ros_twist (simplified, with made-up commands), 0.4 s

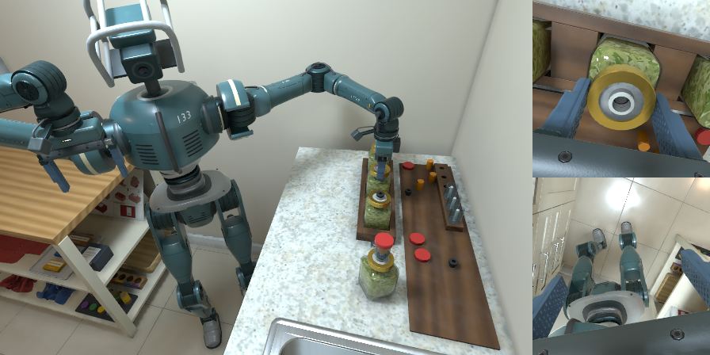R 321 -147 396, 0 0 -100, 0 -100 0, 110. L 255 612 131, 0 0 -100, -83 56 0, 58. Base. Camera 937 93 761, -77 16 -61, 29 95 -11

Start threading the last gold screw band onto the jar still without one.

right_twist: {linear: {x: 0.000, y: 0.000, z: 0.000}, angular: {x: 0.00, y: 0.00, z: 0.00}}
right_gripper: {position: 0.110}
left_twist: {linear: {x: -0.001, y: 0.001, z: -0.003}, angular: {x: 0.00, y: 0.01, z: -0.77}}
left_gripper: {position: 0.073}
cmd_vel: {linear: {x: 0.000, y: 0.000}, angular: {z: 0.000}}
